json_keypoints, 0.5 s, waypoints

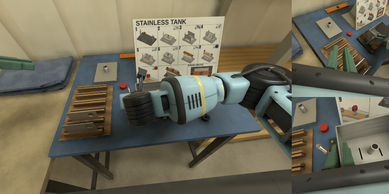R 519 0 78, 77 3 -64, 4 -100 0, 13. L 520 310 242, 57 -57 -59, -71 -70 0, 13. Base. Head -5 50. Camera 180 -7 465, 64 -6 -77, -9 -100 0
{"right": {"points": [426.6, -3.8, 154.8, 518.0, 16.0, 77.9, 519.3, -16.7, 77.9]}, "left": {"points": [451.7, 378.5, 313.6, 508.2, 298.4, 242.3, 531.4, 321.5, 242.3]}, "base": [0.0, 0.0, 0.000], "head": [-0.089, 0.872]}

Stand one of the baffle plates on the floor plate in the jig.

{"right": {"points": [424.2, -3.7, 172.6, 515.8, 16.2, 96.0, 517.1, -16.5, 95.9]}, "left": {"points": [451.3, 378.6, 313.8, 507.8, 298.5, 242.6, 531.0, 321.6, 242.6]}, "base": [0.0, -0.2, 0.000]}
